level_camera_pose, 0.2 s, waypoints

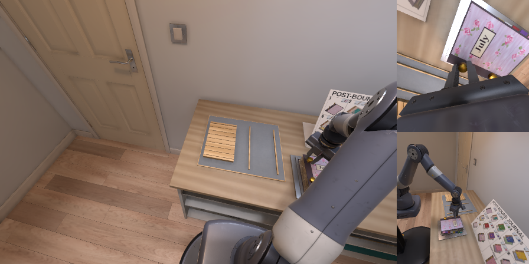R 491 638 377, 1 100 0, 49 0 -87, 21. Base. Camera 731, 0 77 64, 100 0 0
R623660344501600500549500413021 B500500500

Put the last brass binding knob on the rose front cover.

R623660344501600500549500413000
